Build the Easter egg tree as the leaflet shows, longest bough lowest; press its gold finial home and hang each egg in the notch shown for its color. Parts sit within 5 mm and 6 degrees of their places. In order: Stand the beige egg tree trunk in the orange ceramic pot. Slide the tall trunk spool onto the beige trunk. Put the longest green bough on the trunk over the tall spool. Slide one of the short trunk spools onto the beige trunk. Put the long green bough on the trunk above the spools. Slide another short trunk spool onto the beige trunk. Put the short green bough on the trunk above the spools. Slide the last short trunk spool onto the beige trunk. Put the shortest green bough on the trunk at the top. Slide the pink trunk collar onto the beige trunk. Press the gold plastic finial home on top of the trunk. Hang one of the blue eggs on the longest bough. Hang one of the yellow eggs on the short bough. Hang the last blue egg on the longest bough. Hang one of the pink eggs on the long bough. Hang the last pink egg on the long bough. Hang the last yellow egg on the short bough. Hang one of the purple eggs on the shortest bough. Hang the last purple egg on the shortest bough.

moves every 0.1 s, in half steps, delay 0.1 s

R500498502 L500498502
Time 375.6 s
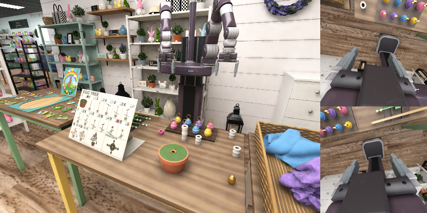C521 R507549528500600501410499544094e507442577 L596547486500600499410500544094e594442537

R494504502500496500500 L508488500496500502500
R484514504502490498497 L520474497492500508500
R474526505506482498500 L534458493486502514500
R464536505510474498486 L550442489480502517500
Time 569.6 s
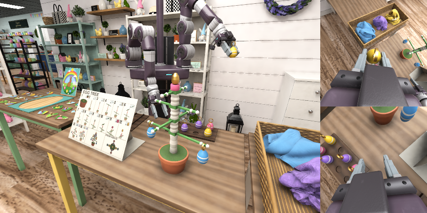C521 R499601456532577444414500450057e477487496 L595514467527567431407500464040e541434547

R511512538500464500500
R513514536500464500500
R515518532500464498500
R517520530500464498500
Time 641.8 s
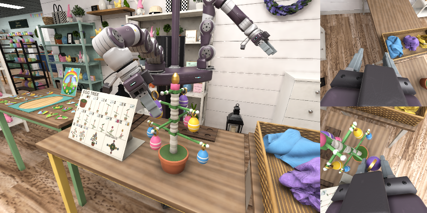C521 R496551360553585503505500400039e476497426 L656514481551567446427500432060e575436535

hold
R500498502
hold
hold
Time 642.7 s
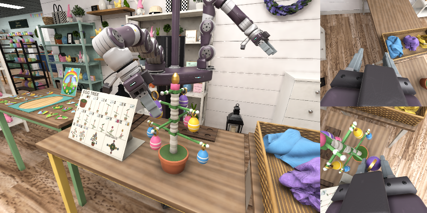C521 R496552360553585503506500400039e476497426 L656514481551567446427500432060e575436535

R505506550
R509508556500502500500
R513506550
R517504542
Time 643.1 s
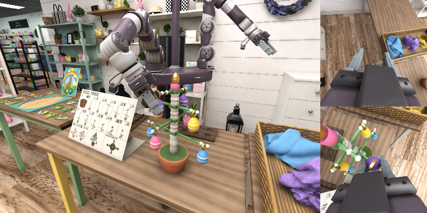C521 R497554370554584501504499400039e477481432 L656514481551567446427500432060e575436535

R521502533
R521502527
R517504520
R510508514
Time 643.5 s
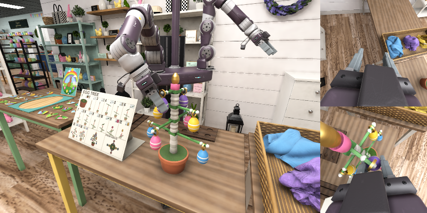C521 R502555377553585502505499400039e479474436 L656514481551567446427500432060e575436535

R504514508
R500516502498500500521
hold
R500500502500500500500
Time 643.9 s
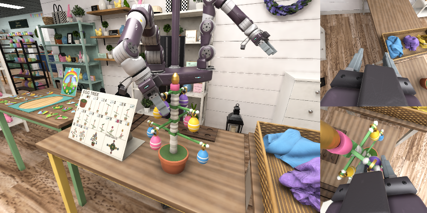C521 R503558378553585502505499400059e480474436 L656514481551567446427500432060e575436535

hold
hold
hold
hold
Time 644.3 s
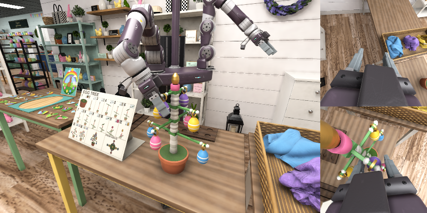C521 R503558378553585502505499400060e480474436 L656514481551567446427500432060e575436535

hold
hold
R488484500
R474468495
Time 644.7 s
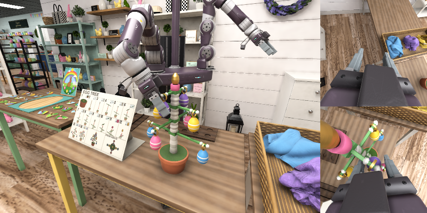C521 R502558378553585502505499400060e480474436 L656514481551567446427500432060e575436535

R460448491
R446434487
R440428482
R438428482
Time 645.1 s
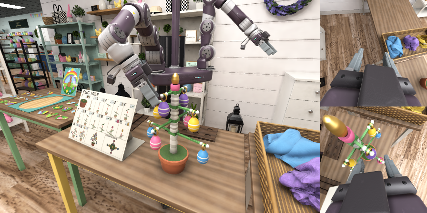C521 R492546375553585501505499400060e476472437 L656514481551567445427500432060e575436535

R446438485
R454448487
R468462491
R480474495
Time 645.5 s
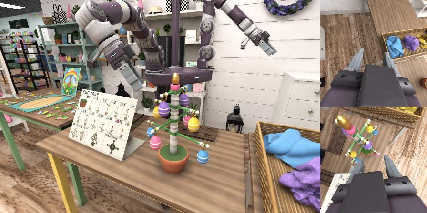C521 R481533371553585502505499400060e470476436 L656514481551567445427500432060e575436535

R492486500
hold
R502498502
hold
hold
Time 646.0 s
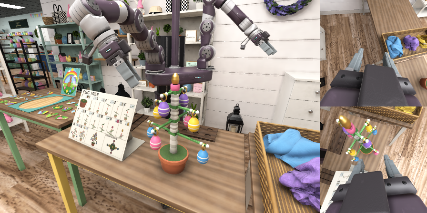C521 R479531370553585502505499400060e468478435 L656514481551567446427500432060e575436535

hold
hold
hold
hold
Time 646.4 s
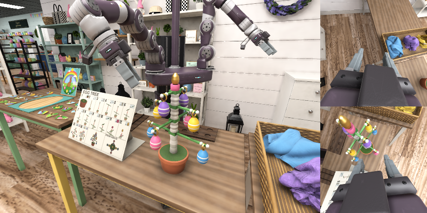C521 R479531370553585502505499400060e468478435 L656514481551567446427500432060e575436535

hold
hold
hold
hold
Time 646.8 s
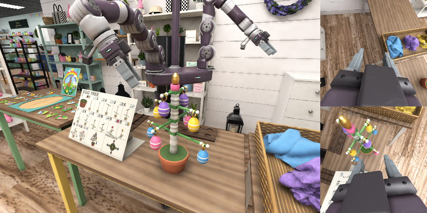C521 R479531370553585502505499400060e468478435 L656514481551567446427500432060e575436535

done
